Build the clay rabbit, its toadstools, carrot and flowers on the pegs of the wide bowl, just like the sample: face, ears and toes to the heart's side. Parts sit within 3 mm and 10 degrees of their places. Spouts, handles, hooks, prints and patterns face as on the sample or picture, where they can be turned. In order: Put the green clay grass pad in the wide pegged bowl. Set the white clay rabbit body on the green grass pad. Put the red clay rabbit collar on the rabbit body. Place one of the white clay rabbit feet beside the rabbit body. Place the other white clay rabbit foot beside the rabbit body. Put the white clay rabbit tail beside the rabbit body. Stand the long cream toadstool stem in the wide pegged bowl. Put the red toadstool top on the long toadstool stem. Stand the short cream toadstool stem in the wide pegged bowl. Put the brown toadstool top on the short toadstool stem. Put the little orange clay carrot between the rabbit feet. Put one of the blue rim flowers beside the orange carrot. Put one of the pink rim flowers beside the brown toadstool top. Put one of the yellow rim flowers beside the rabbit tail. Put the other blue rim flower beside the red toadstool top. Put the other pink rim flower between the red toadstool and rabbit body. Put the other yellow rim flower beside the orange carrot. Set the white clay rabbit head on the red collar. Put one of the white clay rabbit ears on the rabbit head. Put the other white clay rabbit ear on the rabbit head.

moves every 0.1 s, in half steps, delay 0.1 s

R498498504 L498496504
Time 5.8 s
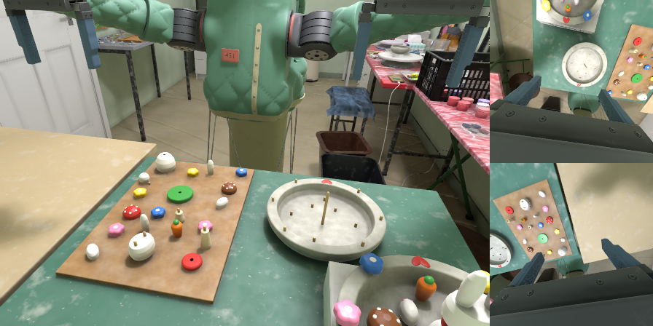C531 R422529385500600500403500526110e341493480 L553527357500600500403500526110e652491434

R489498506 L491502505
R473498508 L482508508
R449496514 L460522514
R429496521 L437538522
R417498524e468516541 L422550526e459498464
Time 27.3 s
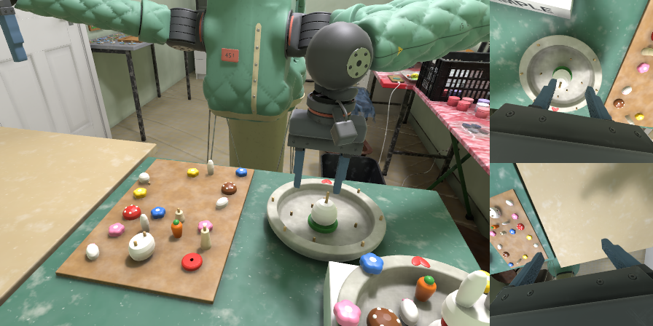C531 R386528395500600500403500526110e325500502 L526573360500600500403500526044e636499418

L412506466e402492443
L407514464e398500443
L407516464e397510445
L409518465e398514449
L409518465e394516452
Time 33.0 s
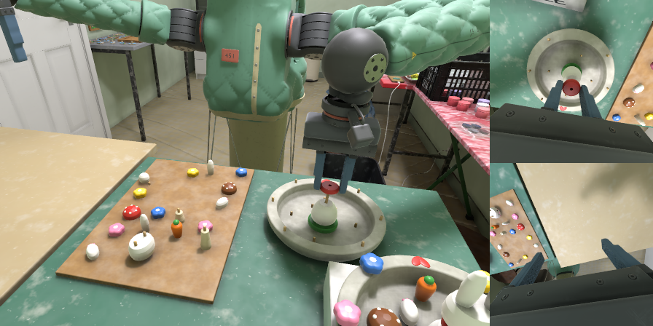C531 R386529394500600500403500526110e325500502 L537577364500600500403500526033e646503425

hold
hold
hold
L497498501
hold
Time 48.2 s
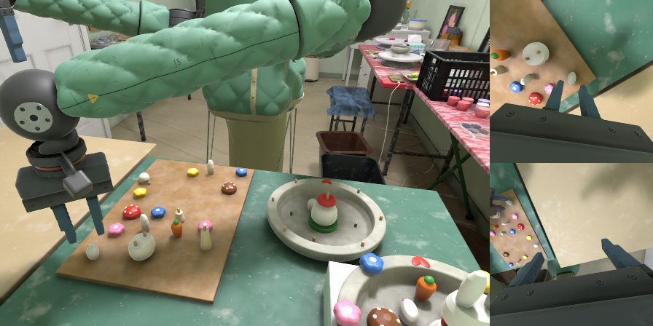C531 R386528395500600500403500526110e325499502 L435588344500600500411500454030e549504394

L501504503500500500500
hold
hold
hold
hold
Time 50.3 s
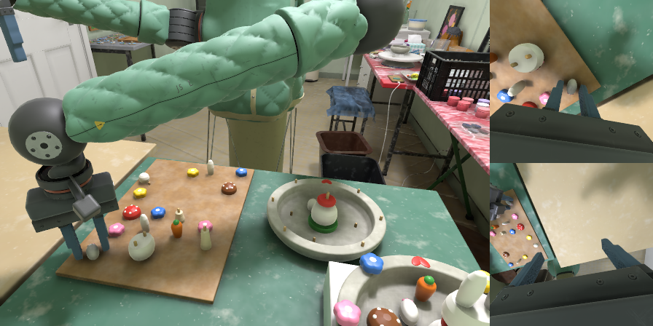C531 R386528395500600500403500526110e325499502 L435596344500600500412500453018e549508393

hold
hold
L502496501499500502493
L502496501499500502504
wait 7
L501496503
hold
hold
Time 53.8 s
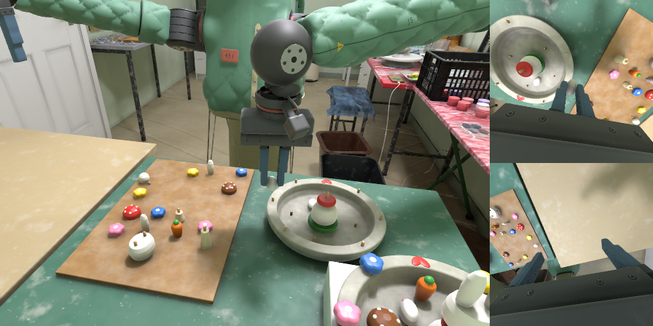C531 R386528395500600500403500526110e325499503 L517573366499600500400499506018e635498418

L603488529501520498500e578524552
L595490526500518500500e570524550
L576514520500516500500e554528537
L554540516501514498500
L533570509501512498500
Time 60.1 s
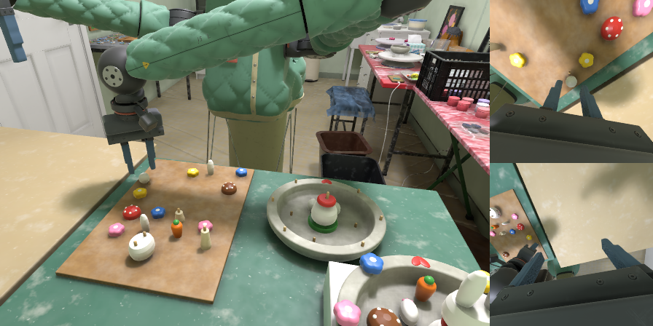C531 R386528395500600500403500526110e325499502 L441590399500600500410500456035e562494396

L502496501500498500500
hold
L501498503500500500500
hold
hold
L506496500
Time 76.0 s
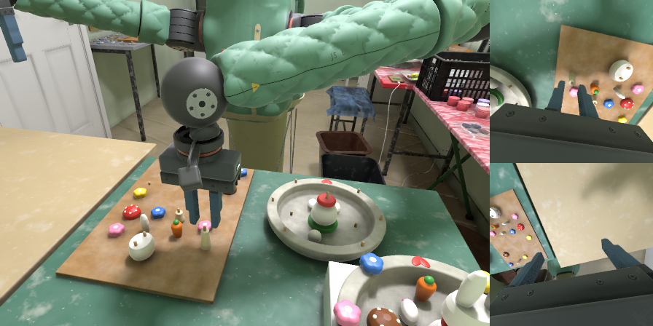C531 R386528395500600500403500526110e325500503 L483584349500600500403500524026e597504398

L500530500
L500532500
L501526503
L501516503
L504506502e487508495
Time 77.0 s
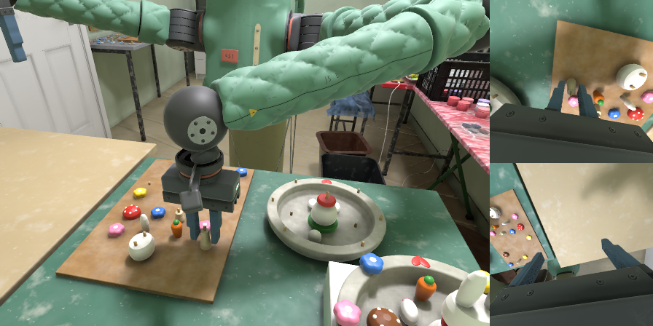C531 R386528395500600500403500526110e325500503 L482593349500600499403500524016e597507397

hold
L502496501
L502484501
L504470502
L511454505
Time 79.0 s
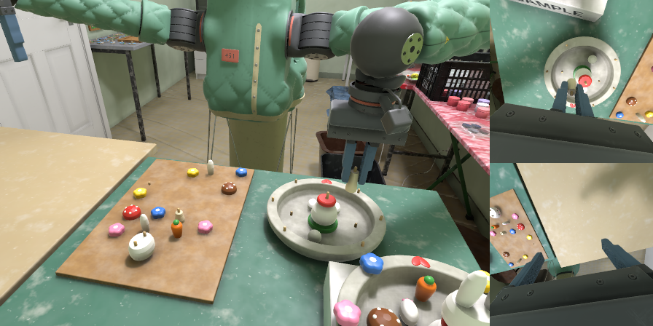C531 R386528395500600500403500526110e325500502 L548571361500600500403500524015e654506430

L526566506e507530499
L516580504e499532491
L507566503e493526486
L503542503e492516488
L498516504
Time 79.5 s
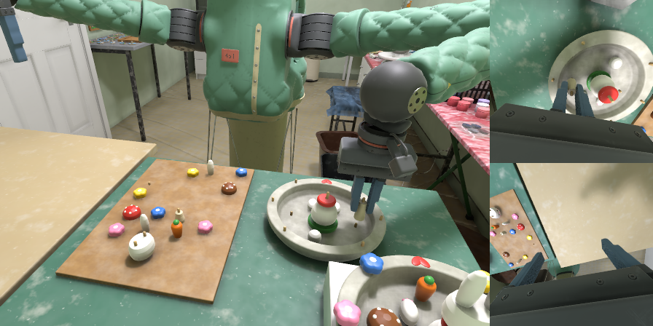C531 R386528394500600500403500526110e325500502 L552588362500600500403500524015e656513431

hold
L499496502
hold
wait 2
L497496503
hold
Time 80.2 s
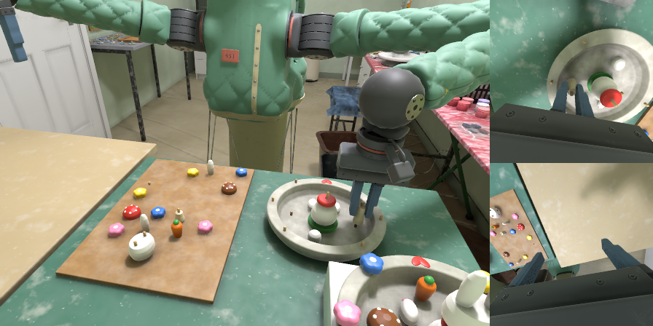C531 R386528394500600500403500526110e325500502 L552589362500600500403500524015e656513431

hold
hold
L499498502
L498502504
L498504504
L501504503
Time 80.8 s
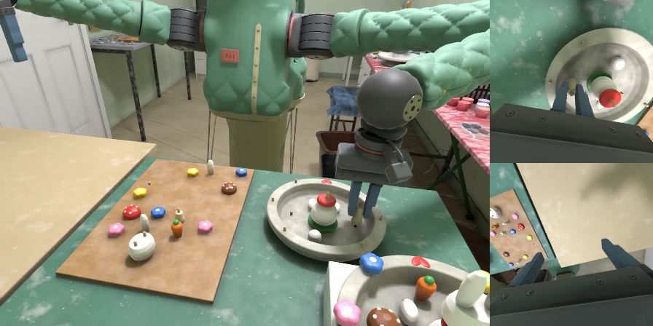C531 R386528395500600500403500526110e325500502 L551590362500600500403500524015e656513431

L501504503
L499506502
L499506502
L499506502
L499504502
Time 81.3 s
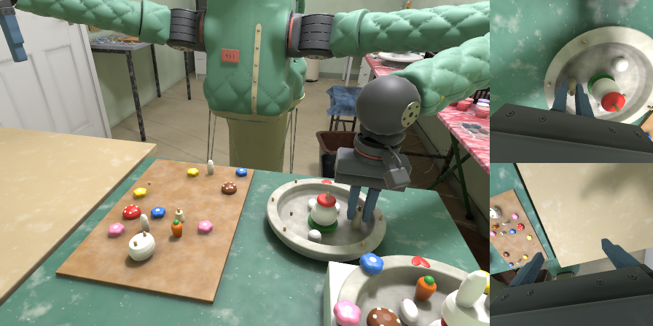C531 R386528394500600500403500526110e325500502 L552593362500600500403500524015e656514431

hold
hold
L499496502
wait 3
L499496502500500500510
L499496502500500500509
hold
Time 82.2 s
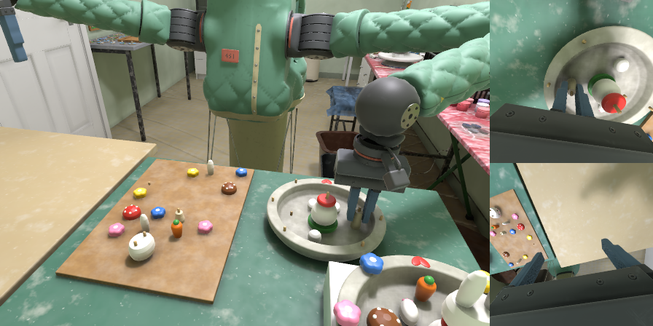C531 R386528395500600500403500526110e325500502 L552593362500600500403500524026e656514430

hold
L501492503
L501480503
L497460503
L490436503500502500500
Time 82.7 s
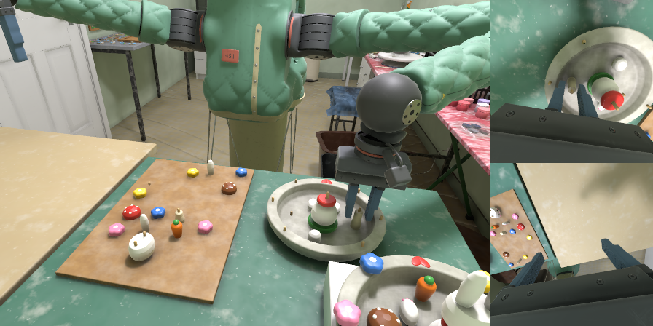C531 R386528394500600500403500526110e325500502 L551589362500600500403500524024e656513431

L481424505500506500500e479472487
L465426505500510500500e468466478
L448436505500512500500
L432458507500514500500
L419478508500516500521
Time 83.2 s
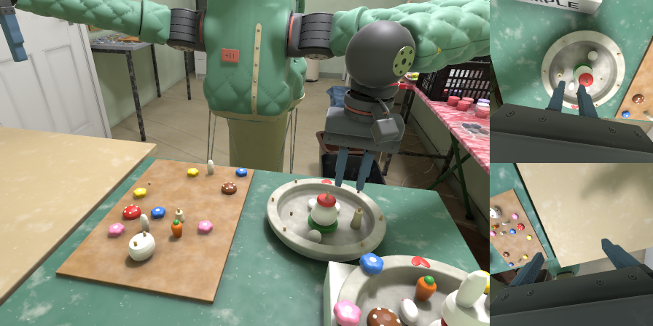C531 R386528395500600500403500526110e325500502 L541572363500600500405500532024e650506427

L404496508500518500500e422480442
L397506508500518500500e411484438
L392510510498520499500e408490439
L391514512500520500500e405494442
L390514511499520502500e401500442
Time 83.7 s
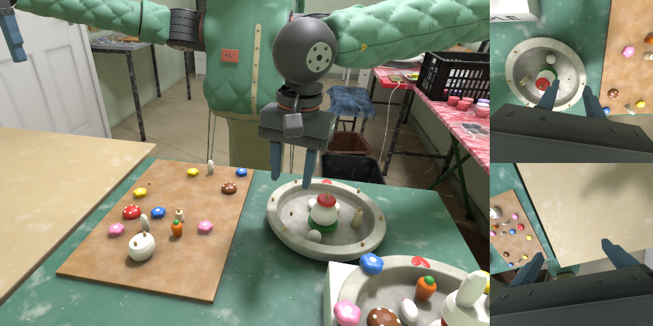C531 R386528394500600500403500526110e325500502 L513574365501600500413500548045e629501413

L390514509499520502500e399504446
L390514509499520502500e396506449
L392514510500520500500e396510453
L390512509500520500500e395512457
L392514510499520502500e390514462
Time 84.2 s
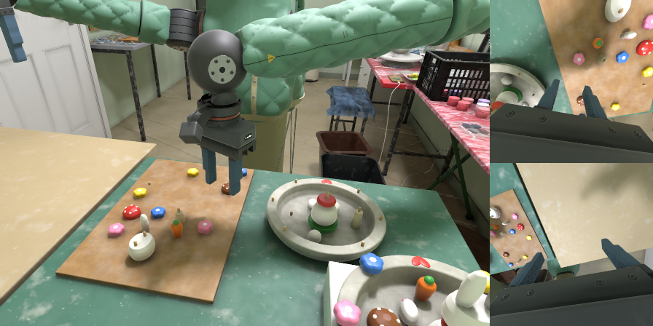C531 R386528395500600500403500526110e325500502 L483579367501600500423500564045e603501401

L392514510499520502500e391516466
L390514509499520502500e387518469
L393514508499520502500e388522473
L399516508497518501500e392524479
L410522509500514500500e403528484
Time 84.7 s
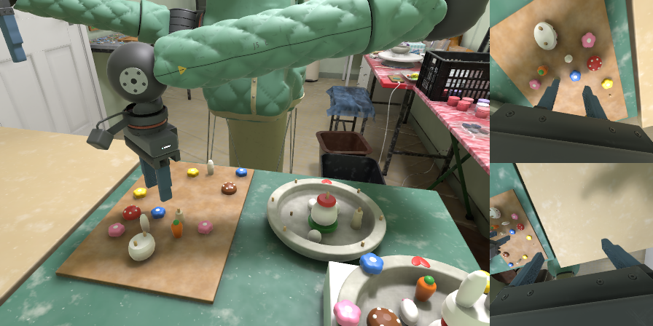C531 R386529395500600500403500526110e325500502 L454584369500600500436500577045e576504394

L430526506500510500500
L462530504499506502500
L488528504499504502500
L499512502
hold
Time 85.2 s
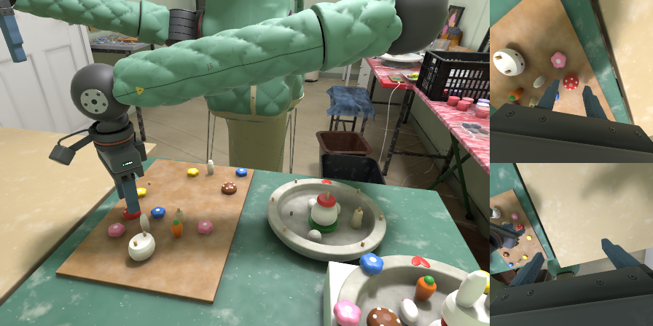C531 R386528395500600500403500526110e325499502 L443591370500600500441500580045e565508393

hold
L502498501
hold
hold
L504498500
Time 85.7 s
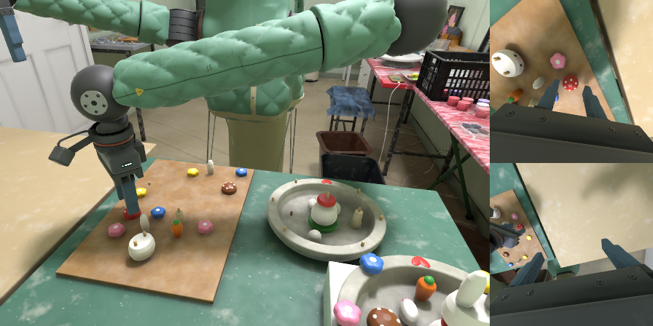C531 R386528395500600500403500526110e325499502 L443591369500600500441500580045e565508393

L506498500
hold
hold
L502498501
L502504501
L501512503
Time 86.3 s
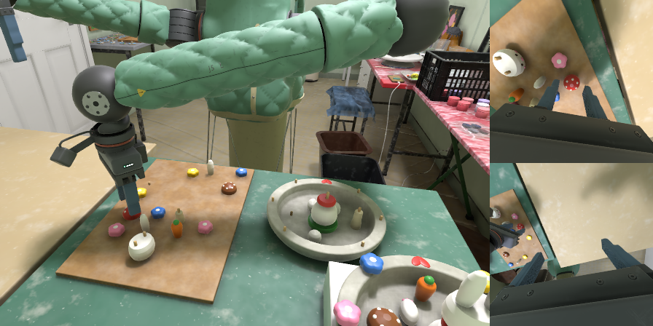C531 R386528395500600500403500526110e325499502 L444591369500600500441500580045e566509392

L501518503
L502520501
L502516501e488514497
L501510503
L501502503
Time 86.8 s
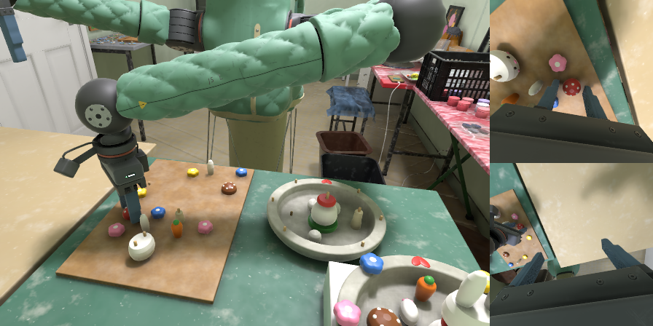C531 R386528395500600500403500526110e325499502 L444597369500600500441500580045e565511392

hold
L502498501500500500481
hold
L504496502
hold
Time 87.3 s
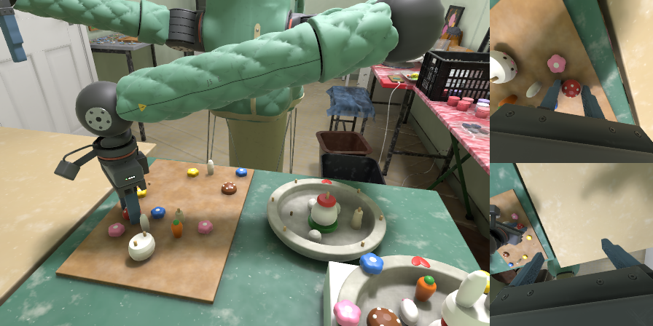C531 R386528395500600500403500526110e325499502 L443597369500600500441500580033e565511392

L502494501
L502482501499500502493
L506466502
L522452500
L539442499500498500500
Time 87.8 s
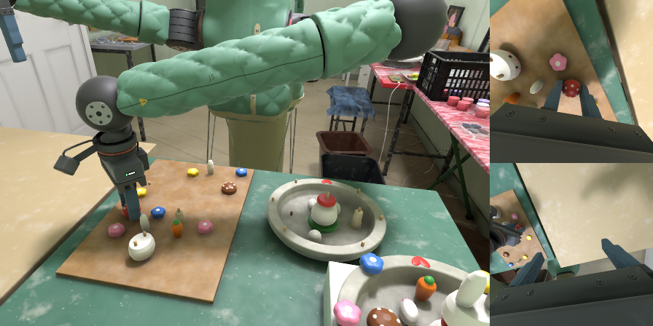C531 R386529395500600500403500526110e325499502 L444593369499600500441500581033e568508393

L571448497e553478509
L595458496
L609470493500498500500
L613478492e593502516
L613484494501498498500e589500521
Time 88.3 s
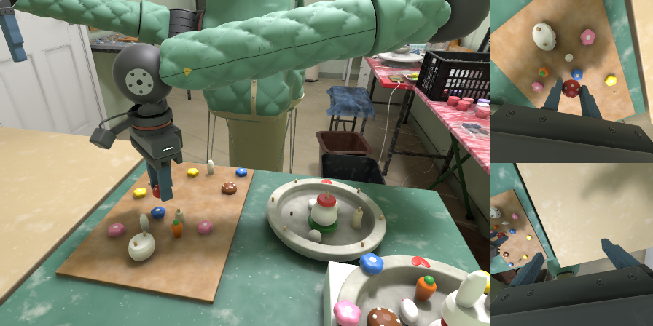C531 R386528395500600500403500526110e325499502 L466582368499600499439500579033e591503397

L615482493e592504525
L618482492501498498500e590506528
L613482492e587506531
L615484493500498500500e590514535
L615482493500498500500e588514538
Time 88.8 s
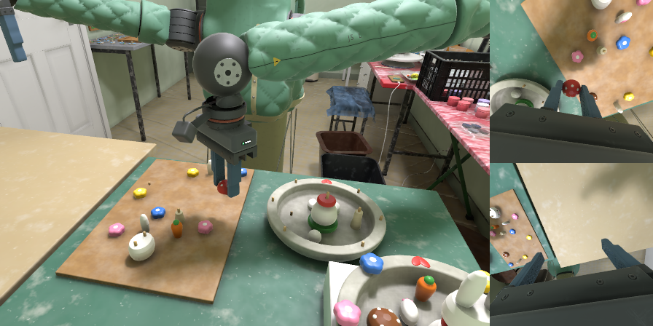C531 R386528395500600500403500526110e325500503 L497578365500600500438500579033e618503407

L617484494e585514541
L613484494500498500500e579514543
L615484493e576516546
L615486493501498498500e574520547
L611496494501498498500e567522547
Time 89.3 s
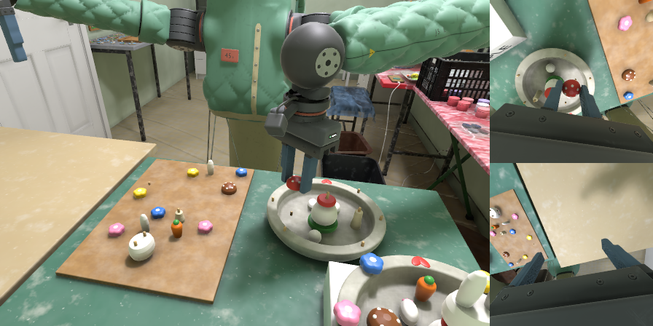C531 R386528395500600500403500526110e325500502 L528574363499600500437500578033e643506421

L606506494e562526545
L588522495500498500500e547528534
L564536496
L538540498
L515534500
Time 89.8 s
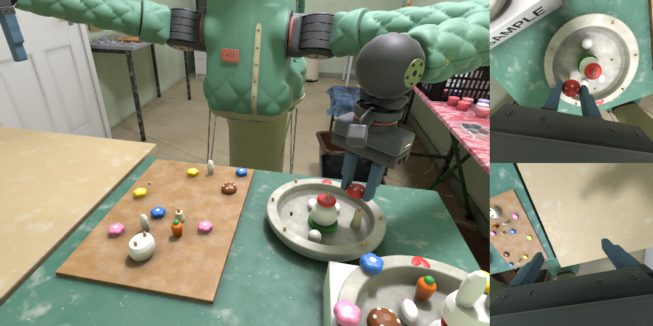C531 R386528395500600500403500526110e325500502 L551580362499600500436500577033e657513431

L504520502
hold
hold
hold
hold
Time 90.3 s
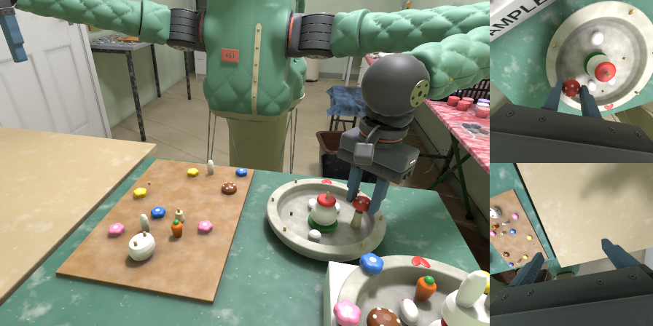C531 R386528395500600500403500526110e325500502 L552584362500600500436500577033e657514432

hold
L497496503
L494494504
hold
L499496502
hold
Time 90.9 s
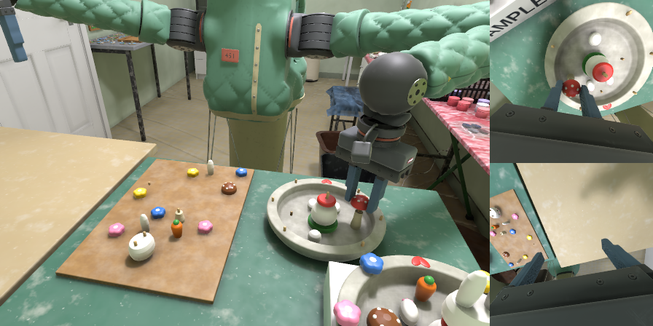C531 R386528395500600500403500526110e325500502 L551584362500600500436500577033e657514431

hold
L501498503
L501502503
L501504503
L499506502
L499506502
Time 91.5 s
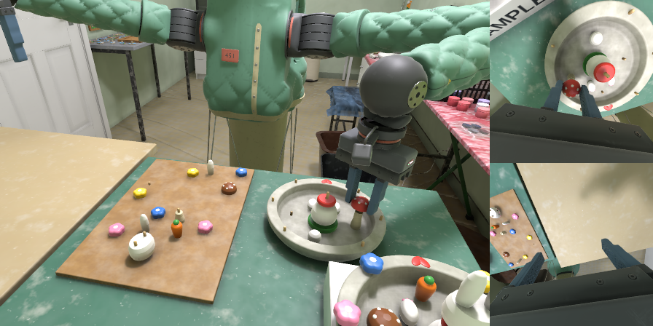C531 R386528395500600500403500526110e325500502 L551585362500600500436500577033e657515431

L499506502
L501506503
L501506503
hold
L499500502
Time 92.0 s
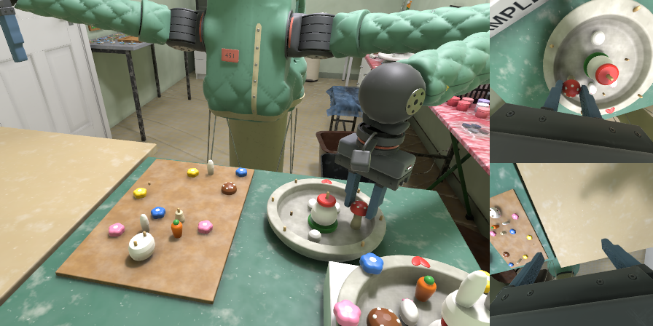C531 R386528395500600500403500526110e325500502 L552587362500600500436500577033e657516431

hold
hold
L499498502
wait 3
L501498503500500500510
L501498503500500500509
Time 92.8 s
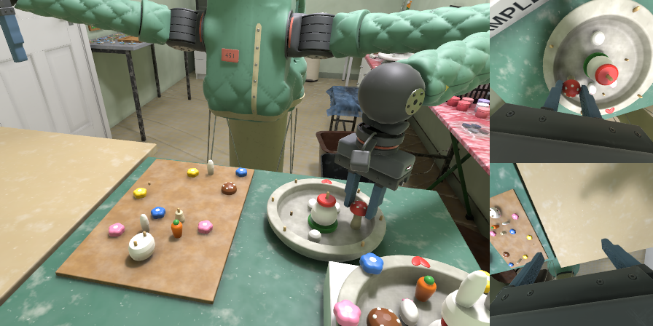C531 R386528395500600500403500526110e325500502 L551587362500600500436500577033e657516431

hold
hold
L499494502
L499482502
L497468501
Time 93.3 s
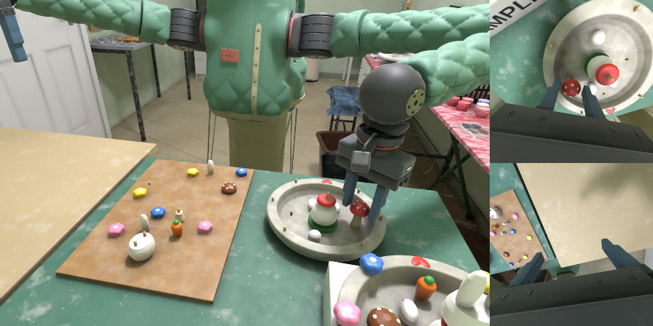C531 R386528394500600500403500526110e325500502 L552587362500600500436500577042e657515431

L488450502500496500500
L475440503500492500500
L453448504500488500500e459472468
L431470504500486500484e445472456
L409490506500482500500e428478443
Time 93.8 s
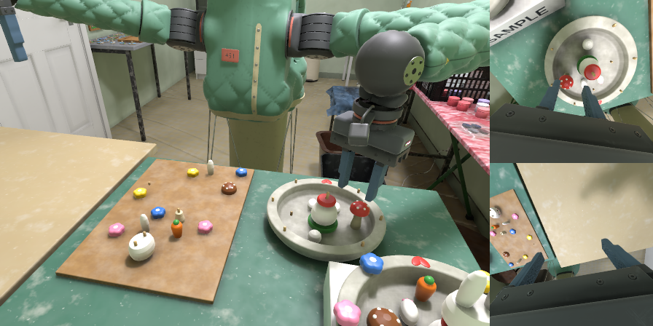C531 R386528395500600500403500526110e325500502 L544575362500600500431500572042e651509427

L398506506500478500500e416486435
L389512506500476500500e410486435
L384514509500476500500e402490434
L386512509498476499500e400494437
L387512508498476499500e396492442
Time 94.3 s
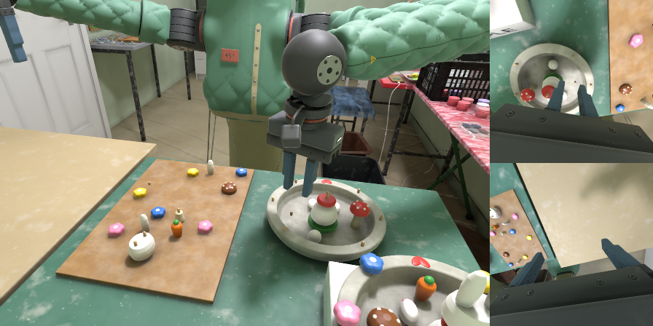C531 R386528394500600500403500526110e325499502 L516578363500600500418500557026e629505411

L387514508499476502500e396498447
L387512506499476502500e393504450
L389512506499476502500e391502455
L389512506499476502500e389504459
L396514507499480502500e393508465
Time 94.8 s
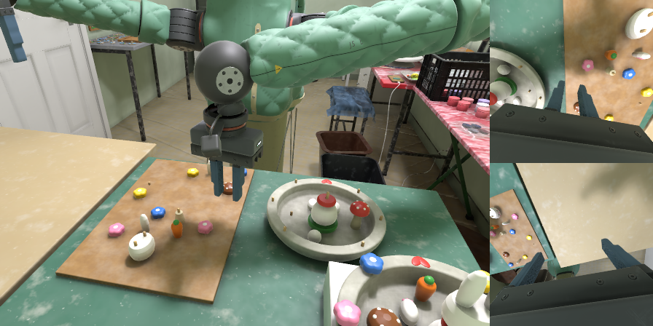C531 R386529395500600500403500526110e325500502 L485582364500600500407500537026e602503400

L407514505500484500500e402512471
L438516503500488500500e428516479
L469520502499494502500
L492516503
hold
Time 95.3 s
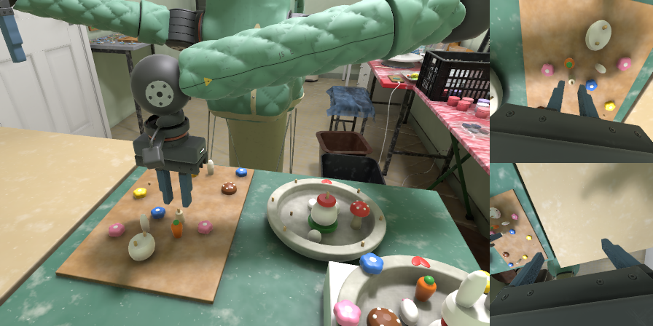C531 R386529395500600500403500526110e325499502 L468588365500600500403500526026e588505396

hold
hold
hold
hold
hold
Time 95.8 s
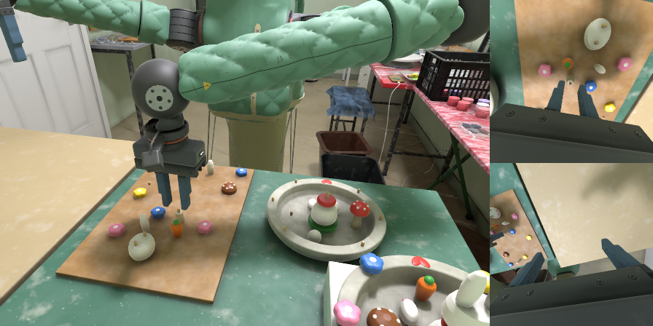C531 R386528395500600500403500526110e325500503 L467588365500600500403500526026e588505396

L506498500
hold
hold
hold
L502504501
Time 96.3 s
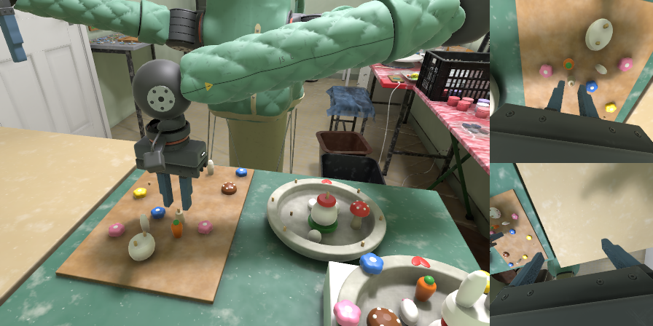C531 R386528395500600500403500526110e325500502 L468588365500600500403500526026e588505396

L502514501
L502522501
L501522503
L503518503
L503512503
